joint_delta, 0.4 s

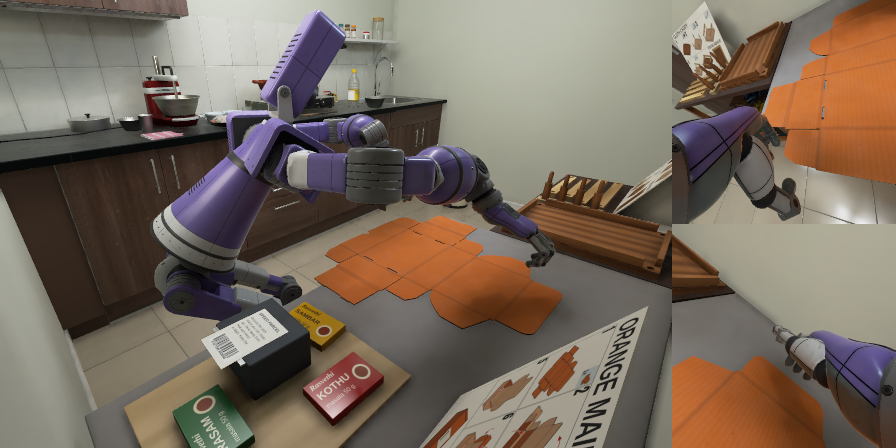R joints 5 104 25 105 53 -77 93, 521 -526 833, 7 -13 -99, 47 -87 15, 0, tips 64 96 80, 23 81 105, 4 84 111, -13 78 106. L joints 126 16 -83 111 65 -83 63, 469 -90 828, -11 7 -99, -84 53 13, 32, tips 16 -15 109, 16 -80 110, 6 -44 74, -10 -40 66. Torso joints 237. Base. Camera -103 -983 1238, 35 84 -43, 92 -38 0

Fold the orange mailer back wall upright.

Rt500500499i500500500m500500500r500500500 L456488523412576600272516t501510516i500490516m500500500r500500500 B500500500
